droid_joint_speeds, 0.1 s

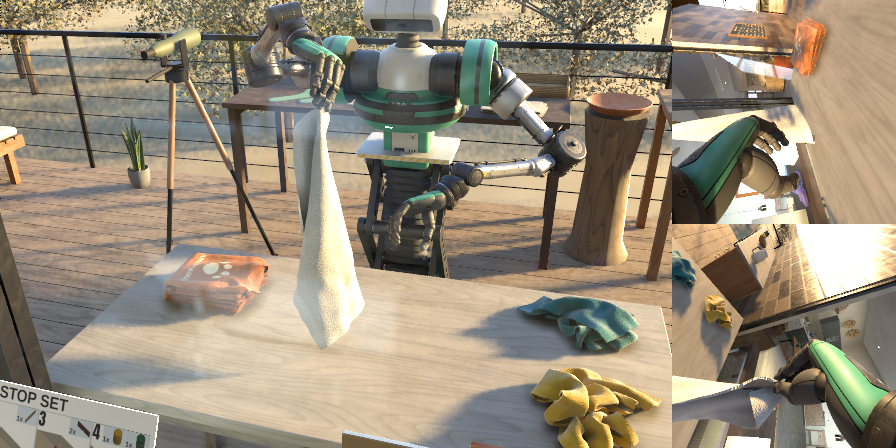R joints 103 25 -67 66 96 -63 -45, 627 -32 1379, 54 7 -84, 18 96 20, 0, tips 16 39 125, 22 53 126, 4 46 124, -12 47 122, -28 49 110. L joints 18 52 -36 119 45 -33 -49, 497 120 1019, 76 1 -65, -12 98 -14, 43, tips 15 -18 124, 21 -76 125, 4 -76 125, -12 -77 122, -28 -79 109. Torso joints 376. Base. Camera 1795 398 1733, -84 -30 -45, -32 95 -4

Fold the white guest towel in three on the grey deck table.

[0.00, 0.00, 0.00, 0.00, 0.00, 0.00, 0.00, 1.00, 0.000, 0.000, 0.000, 0.000, 0.000, 0.000, 0.000, 0.000, 0.000, 0.000, 0.000, 0.000, 0.000, 0.000, 0.000, 0.00, 0.00, 0.00, 0.00, 0.00, 0.00, 0.00, 0.55, 0.000, 0.000, 0.000, 0.000, 0.000, 0.000, 0.000, 0.000, 0.000, 0.000, 0.000, 0.000, 0.000, 0.000, 0.000, 0.000, 0.000, 0.000, 0.00]
